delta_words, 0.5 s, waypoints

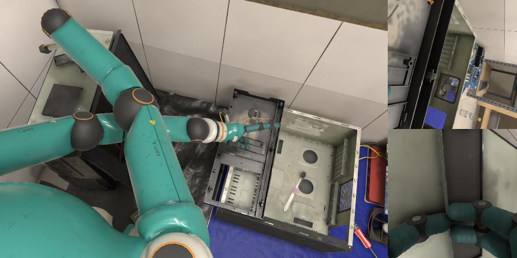R -351 736 576, -15 93 33, -32 -36 88, 0, tips 0 -10 131, 12 4 130, -12 5 129. L 212 859 363, 88 47 12, 46 -88 7, 126, tips 0 75 145, 12 -74 146, -12 -74 146. Camera 1163, 0 91 41, 100 0 0

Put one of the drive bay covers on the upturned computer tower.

R right 0 open 15t500490501i500512501m500511501 L right 0t500500500i500499500m500500499
